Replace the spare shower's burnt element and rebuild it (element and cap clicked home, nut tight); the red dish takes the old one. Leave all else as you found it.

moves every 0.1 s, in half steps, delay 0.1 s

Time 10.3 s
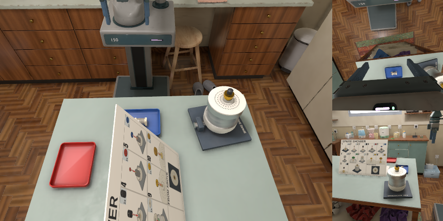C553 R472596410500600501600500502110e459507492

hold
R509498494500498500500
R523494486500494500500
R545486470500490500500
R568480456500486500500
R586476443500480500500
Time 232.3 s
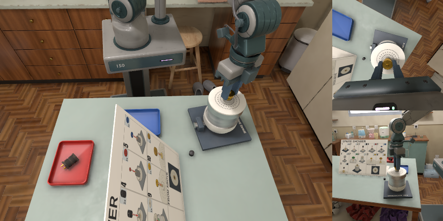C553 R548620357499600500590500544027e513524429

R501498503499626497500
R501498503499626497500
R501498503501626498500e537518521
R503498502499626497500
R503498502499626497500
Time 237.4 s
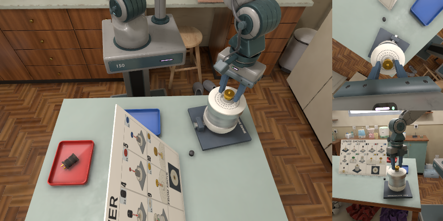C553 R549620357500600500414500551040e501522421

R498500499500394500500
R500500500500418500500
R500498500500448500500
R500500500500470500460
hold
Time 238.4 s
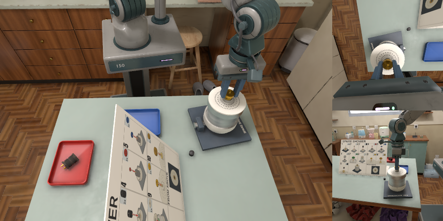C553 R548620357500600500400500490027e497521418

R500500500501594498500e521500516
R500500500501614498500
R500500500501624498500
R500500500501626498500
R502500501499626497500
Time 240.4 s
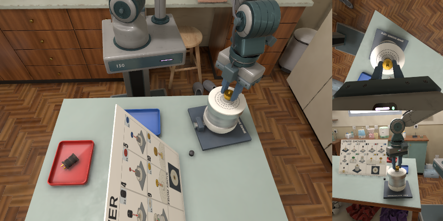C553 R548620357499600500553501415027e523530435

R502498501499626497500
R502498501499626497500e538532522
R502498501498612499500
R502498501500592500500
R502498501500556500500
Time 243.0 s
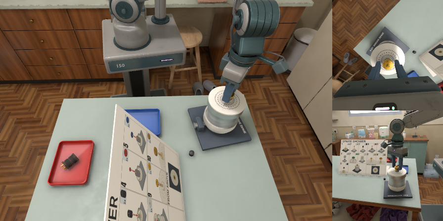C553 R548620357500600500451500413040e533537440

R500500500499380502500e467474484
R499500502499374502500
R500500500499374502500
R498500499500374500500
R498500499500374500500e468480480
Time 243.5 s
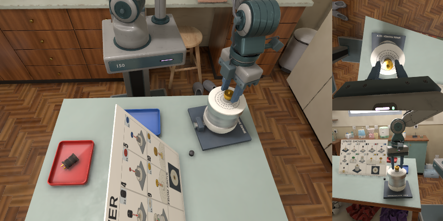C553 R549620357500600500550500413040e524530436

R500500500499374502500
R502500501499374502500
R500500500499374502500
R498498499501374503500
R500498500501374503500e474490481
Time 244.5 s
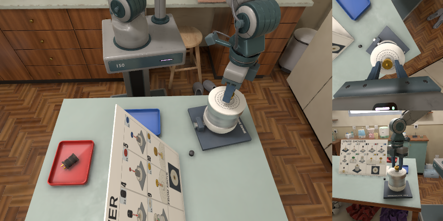C553 R549620357500600500538500592040e508523426

R500500500499374502500
R498500499499374502500
R498500499501374503500
R499500502502374501500e484498485
R500500500502374501500
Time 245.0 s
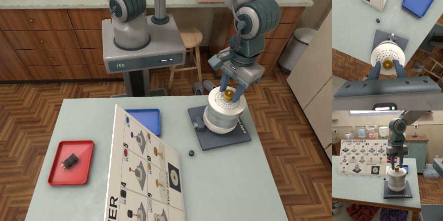C553 R549620357500600500426500567040e501522420

R500500500500386500500
R500500500500406500500
R500500500500436500500
R500500500500462500500
R500500500500482500460
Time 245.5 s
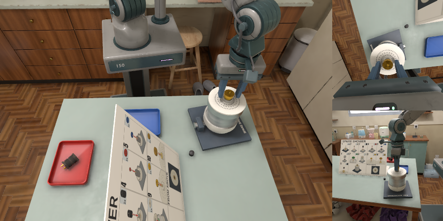C553 R548620357500600500400500495040e498522418

hold
hold
hold
R500500500500518500500
R500500500498550499500
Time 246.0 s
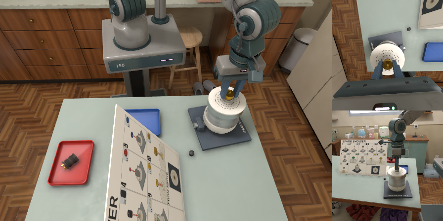C553 R548620357500600500401500487027e498522417

R500500500498584499500
R500500500499608497500
R502498501501620498500e523502519
R502498501499626497500
R502498501499626497500
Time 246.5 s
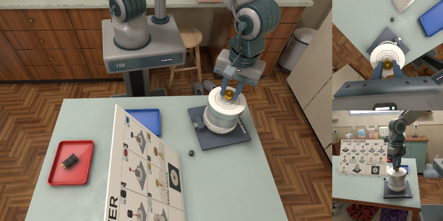C553 R548620357500600500418500557027e501522420

R502498501499626497500
R502498501499626497500e525504521
R502498501499626497500
R500498500499626497500
R500498500499626497500
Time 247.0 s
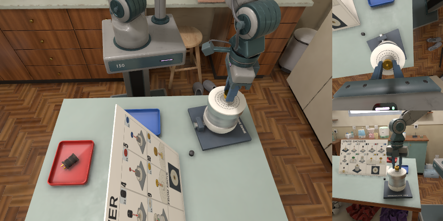C553 R548620357499600500515500599027e507523425

R500498500498626499500e528508520
R500498500498626499500
R500498500499628497500
R500498500499628497500e532512520
R500498500501626498500
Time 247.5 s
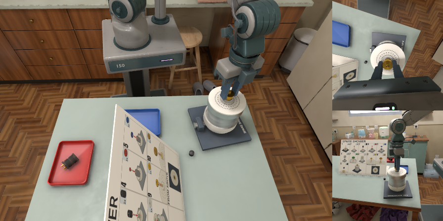C553 R548620357500600500595500530027e514525430

R500498500501626498500
R502498501501626498500
R502498501499626497500e534520521
R502498501499626497500
R500498500499626497500
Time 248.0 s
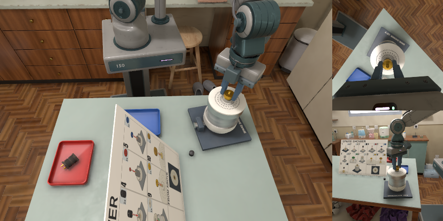C553 R548620357499600500560501420027e524531436

R500498500499626497500
R500498500498626499500e541530521
R500498500498618499500
R502498501500602500500
R502498501500572500500
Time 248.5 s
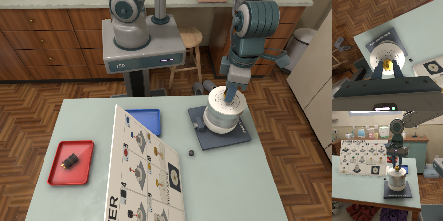C553 R548621357500600500459500409027e533537440

R501496503498534499500
hold
R501496503500500500500
hold
hold
R501496503500498500513
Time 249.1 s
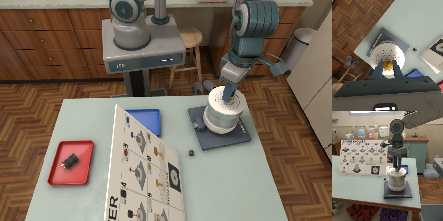C553 R548621357500600500438500421027e535539441

hold
R499498502
hold
R498502499500482500500
R498502499500450500500
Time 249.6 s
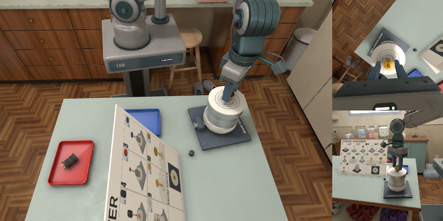C553 R549620357500600500439500421040e534538441

R498500499500420500500e479482489
R498500499499398502500
R500502500499388502500
R500500500500384500500
R498500499502384501500
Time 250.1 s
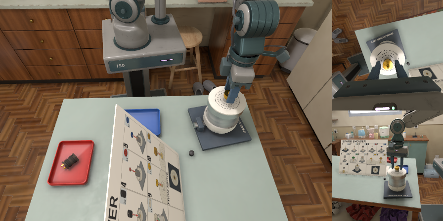C553 R549621357500600500514500401040e526532437

R500500500499384502500e470480483
R500502500499384502500
R499500502500384500500
R498500499500384500500
R500500500500384500500e473486483
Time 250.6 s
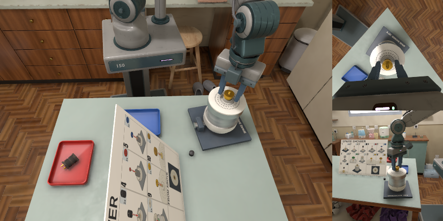C553 R548621357500600500592500461040e518527432

R502500501499382502500
R500502500499382502500
R498500499499384502500
R497500501501384503500
R500500500500384500500e479494484
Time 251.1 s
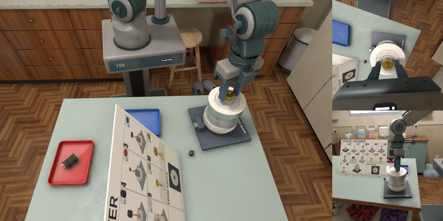C553 R548621357500600500581500559040e511524427

R500502500500384500500
R500502500499384502500
R500500500499384502500
R500500500499384502500
R498500499500384500500
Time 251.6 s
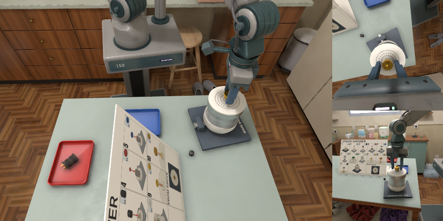C553 R549621357500600500491500600040e505522423

R500502500502394501500
R500502500499410502500
R500502500499436502500e495500497
R499500502500462500500
R500498500500484500460
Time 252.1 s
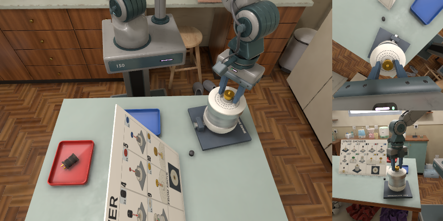C553 R548621357500600500424500565040e502522420

R500500500500494500500
hold
hold
hold
hold
R500500500500534500500
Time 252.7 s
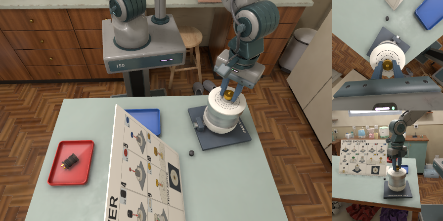C553 R549621357500600500421500561027e502522420

R500500500500570500500
R500500500501600498500
R500500500501614498500
R500498500499624497500e525504521
R500498500499626497500
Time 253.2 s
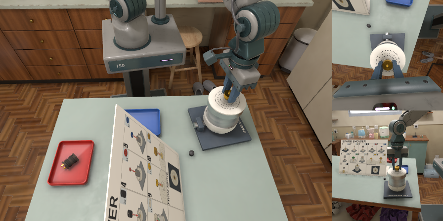C553 R549622357500600500493500600027e506523424

R500498500499626497500
R500498500499626497500
R499498502501626498500e529508521
R499498502501626498500
R499498502501626498500
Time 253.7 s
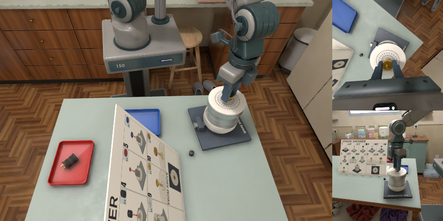C553 R548622357500600500580500559027e511524427

R499498502501626498500
R501498503501626498500
R501498503499622497500e534516521
R501498503499610497500
R502498501499596497500
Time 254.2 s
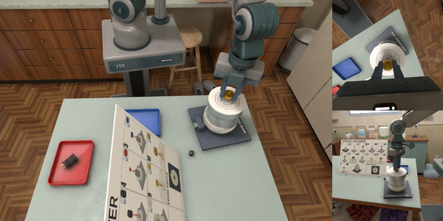C553 R548622357499600500590501456027e519528432

R502498501499580497500
R502498501499566497500
R502498501498550499500
R502498501498536499500
R502498501498520499500
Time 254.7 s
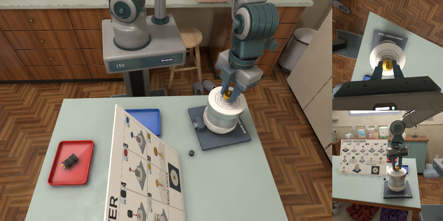C553 R548622357499600500548500412027e525531436

hold
hold
R502498501501500498519
hold
hold
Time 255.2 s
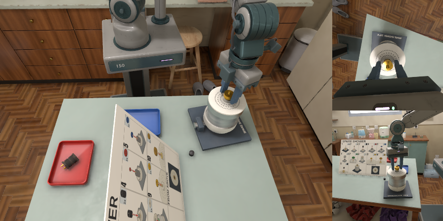C553 R549622357500600500545501410046e525531436

hold
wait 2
R500490500
R500478500
R499462502
R498452499500502500487e491490511
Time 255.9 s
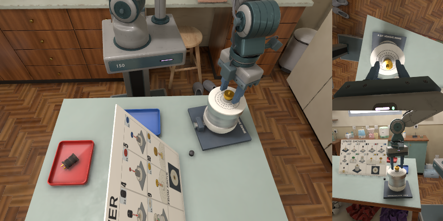C553 R549620357500600500545500411046e524530436

R491452492500510500500
R483466482500518500500
R465494461500524500500
R450522445500526500500
R440542431500530500500
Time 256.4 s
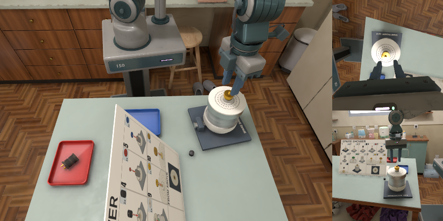C553 R545611353500600500535500406033e522529435

R436550426500532500500
R435560428500534500500
R439570433498536499500
R450586445497538501500e520554442
R463596458499540502500e524560447
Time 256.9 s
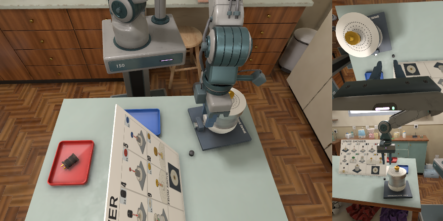C553 R529625335500600500506500400033e525538419

R478602474500536500500e525560457
R488596485498532499500
R495576497498524499500
R498550499500516500500
R500524500
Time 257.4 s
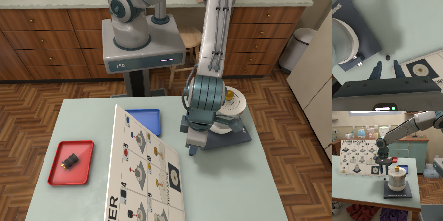C553 R524650329500600500475500403033e531553408

R500508500
hold
hold
hold
R500516500
R499530502
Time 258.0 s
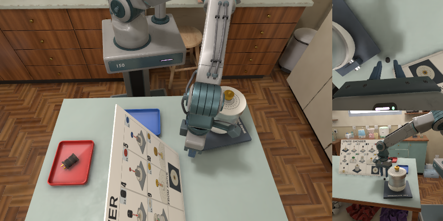C553 R524652329500600500474500403033e531554408

R499536502
R499528502
R500518500
R500510500
hold
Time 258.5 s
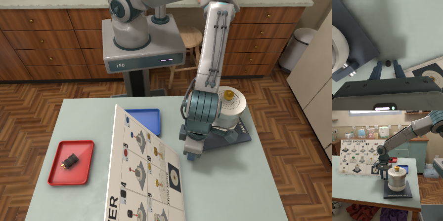C553 R524659329500600500474500403033e532557406

hold
R500500500500500500467
hold
hold
hold
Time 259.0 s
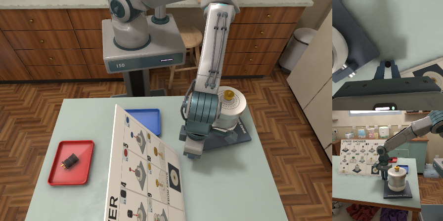C553 R524659329500600500474500403015e532557406

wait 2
R498482499
R499460502
R504432505
R508414510e495460535
R516400520500500500500e496454547
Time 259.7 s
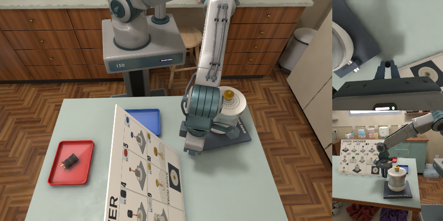C553 R524650330500600500474500403014e530551410

R526398530
R535402541
R543410548
R550418555
R554422560
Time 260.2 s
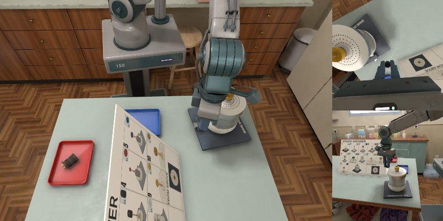C553 R531627338500600500474500403014e529541422

R556424561
R554426560e496474562
R549436553
R541452543
R525478528
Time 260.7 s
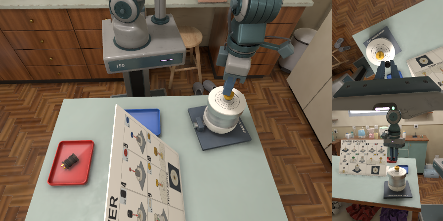C553 R545608353500600499474499403014e528533438

R514502516
R506512506
R502512501
R500508500
hold
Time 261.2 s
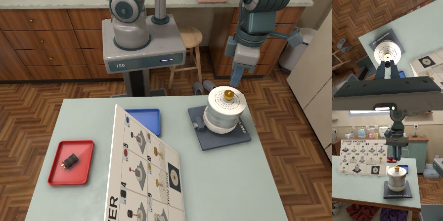C553 R549607357500600500474500403014e528532441

hold
hold
hold
R500514500
R500528500
R501534498
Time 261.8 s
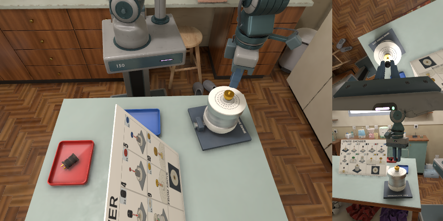C553 R549609357500600500474500403014e528532441

R498528499
R498520499
R500514500
R500510500
R500510500
